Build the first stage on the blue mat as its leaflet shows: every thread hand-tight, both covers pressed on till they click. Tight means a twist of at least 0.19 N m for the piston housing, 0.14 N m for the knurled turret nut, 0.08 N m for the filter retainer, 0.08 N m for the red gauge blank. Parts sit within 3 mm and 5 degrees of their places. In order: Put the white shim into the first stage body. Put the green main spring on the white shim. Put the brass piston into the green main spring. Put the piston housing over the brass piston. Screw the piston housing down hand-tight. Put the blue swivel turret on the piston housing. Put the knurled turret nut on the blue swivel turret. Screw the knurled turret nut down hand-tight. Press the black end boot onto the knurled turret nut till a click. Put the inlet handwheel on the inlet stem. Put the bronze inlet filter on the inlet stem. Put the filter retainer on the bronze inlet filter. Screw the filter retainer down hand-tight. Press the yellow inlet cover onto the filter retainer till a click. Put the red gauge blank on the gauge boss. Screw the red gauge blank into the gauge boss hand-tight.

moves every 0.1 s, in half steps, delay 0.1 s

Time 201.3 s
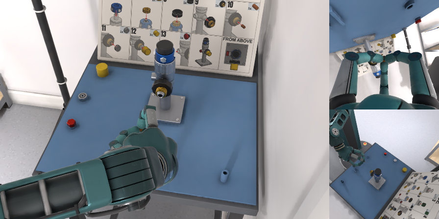C548 R489630354482536591433427515004t500489636i509505636m492505636e425589284

R524490531535544533500
R521494537534540532500
R521496542530536526500
R516498538524528519500
R512500530516518512500
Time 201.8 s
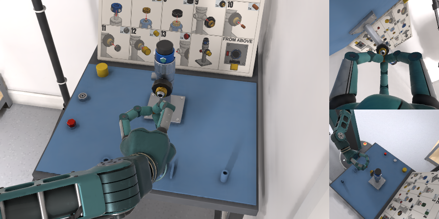C548 R495627364511505599461408509004t500489636i509505636m492505636e424589284

R507500521507510508500
R503500512502504504500
R501498506
hold
hold
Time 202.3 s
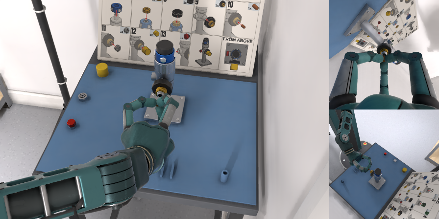C548 R497627368518501598466406507004t500489636i509505636m492505636e424589285

hold
R501500506508498499500
R503500510514498498500
R504500514511498499500
R503500515507500498500
R503500515
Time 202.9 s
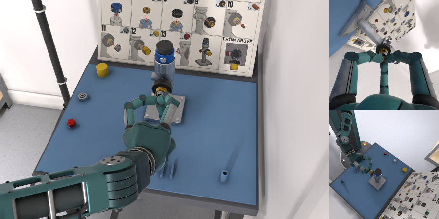C548 R498627370516493598465406499004t500489636i509505636m492505636e427588287

R500500513500500500500
hold
R500500503
hold
Rt500501500m504498497
